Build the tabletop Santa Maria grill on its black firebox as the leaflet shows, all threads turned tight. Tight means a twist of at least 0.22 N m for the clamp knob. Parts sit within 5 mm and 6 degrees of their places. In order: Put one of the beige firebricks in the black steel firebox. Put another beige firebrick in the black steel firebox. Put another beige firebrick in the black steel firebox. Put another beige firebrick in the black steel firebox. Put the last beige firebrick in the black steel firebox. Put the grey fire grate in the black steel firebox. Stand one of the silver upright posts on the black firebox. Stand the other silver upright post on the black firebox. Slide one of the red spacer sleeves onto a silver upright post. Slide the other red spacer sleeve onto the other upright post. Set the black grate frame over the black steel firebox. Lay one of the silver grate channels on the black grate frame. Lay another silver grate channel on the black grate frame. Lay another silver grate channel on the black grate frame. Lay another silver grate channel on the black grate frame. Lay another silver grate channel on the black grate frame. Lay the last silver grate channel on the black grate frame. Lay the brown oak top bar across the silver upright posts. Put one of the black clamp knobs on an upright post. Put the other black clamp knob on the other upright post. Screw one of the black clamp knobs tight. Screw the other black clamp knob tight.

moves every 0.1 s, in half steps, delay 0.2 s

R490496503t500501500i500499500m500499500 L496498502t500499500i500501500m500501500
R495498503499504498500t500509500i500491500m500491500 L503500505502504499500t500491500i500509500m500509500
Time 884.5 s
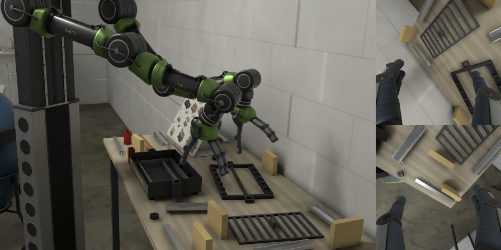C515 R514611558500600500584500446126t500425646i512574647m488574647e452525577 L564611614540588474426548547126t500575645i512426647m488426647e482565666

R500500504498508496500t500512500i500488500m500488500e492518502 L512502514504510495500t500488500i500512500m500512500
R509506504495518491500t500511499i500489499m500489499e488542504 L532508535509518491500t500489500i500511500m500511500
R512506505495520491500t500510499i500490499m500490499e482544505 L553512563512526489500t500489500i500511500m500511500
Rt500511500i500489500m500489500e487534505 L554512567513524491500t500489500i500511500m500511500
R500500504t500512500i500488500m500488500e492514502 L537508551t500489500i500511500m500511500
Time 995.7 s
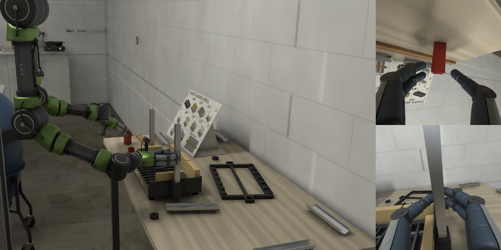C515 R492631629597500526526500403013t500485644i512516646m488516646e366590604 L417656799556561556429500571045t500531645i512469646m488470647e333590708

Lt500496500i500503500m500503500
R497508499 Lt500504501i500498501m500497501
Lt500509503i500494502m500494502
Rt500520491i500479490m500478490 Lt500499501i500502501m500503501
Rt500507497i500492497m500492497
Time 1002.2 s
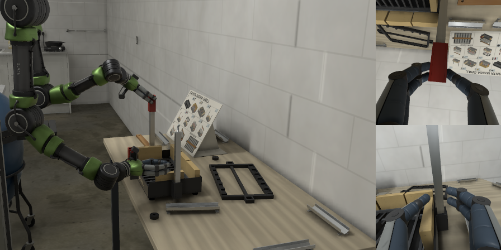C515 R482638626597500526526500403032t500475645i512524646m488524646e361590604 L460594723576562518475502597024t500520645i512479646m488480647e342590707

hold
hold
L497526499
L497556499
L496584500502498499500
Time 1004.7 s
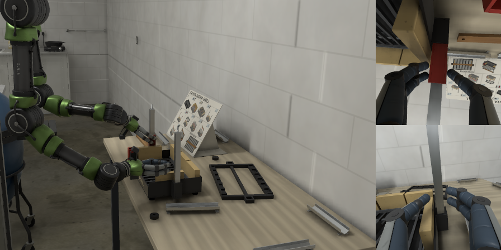C515 R482638626597500526526500403032t500475645i512524646m488524646e361590604 L460641723576562520474501597038t500528645i512473647m488473647e338590708

R497498499t500497500i500503500m500503500 L496496500
R498490487496500505500 L487490497
R500482473489500510500 L477482494
R505468448483502515500 L461470491
R507458422476504519500 L447460489
R515450402472504524500 L432464490500504500500
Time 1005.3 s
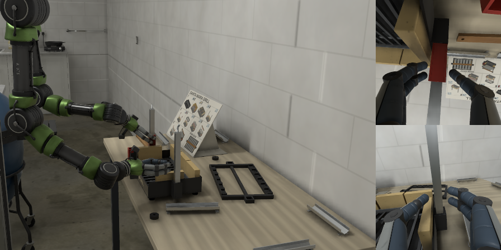C515 R482637625597502526526499403037t500472645i512526646m488526646e360590605 L459640723576562520474501597042t500530645i512471647m488471647e337590708

R521448392470506524500 L421476495501506502500t500504500i500496500m500496499
R531448390471506526500 L409506506500510504500t500505500i500495500m500495499
R536448391473506525500 L400532515501510506500m500496500
R536454403473506527500 L396554524499508512500
R528460418474506524500 L396564529498502514500
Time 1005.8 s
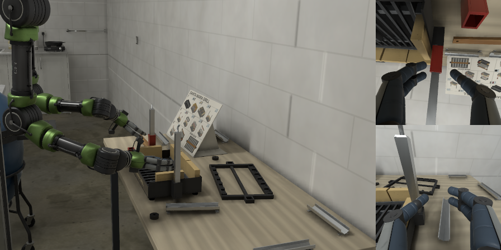C515 R485629608595520522525486404037t500472645i512527646m488527646e359590607 L447635721576562518477501597047t500533645i512468647m488468646e324590710

R518472443480506522500 L411564532496496518500
R509482464485506514500 L429558532495488521500
R503490483491504509500 L455542526497488520500
L477526516497488515500
L491514509498492510500
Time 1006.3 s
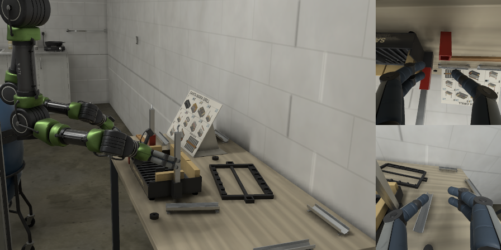C515 R490623593592537515525475406037t500472645i512527646m488527646e365590605 L429646726570569516478500598051t500535645i512466647m488466647e310587712

hold
hold
hold
hold
hold
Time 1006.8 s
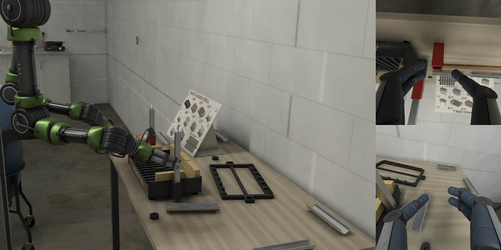C515 R491622593591540513525474407037t500472645i512527646m488527646e366590605 L426650729564574518473500596051t500535645i512466647m488466647e312588711

hold
L507508501
L516518501
L524528503500498500500
L530534505t500497500i500503500m500503500
L533536508t500492499i500506499m500507499
L532538510t500498500i500503500m500503500
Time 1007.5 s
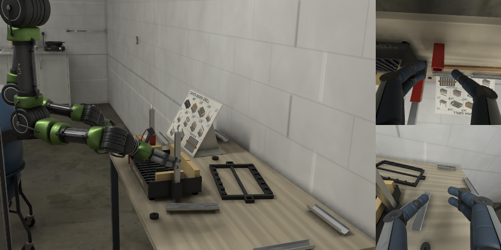C515 R491622593591539513525474407037t500472645i512527646m488527646e366590605 L428652729564575519472500596051t500535645i512466647m488466647e314588711

L530534510t500495499i500505499m500505499
L522528509t500484496i500513497m500513497
L513518504t500496500i500503500m500504500
Lt500504502i500497501m500497501
Lt500509503i500494502m500494502
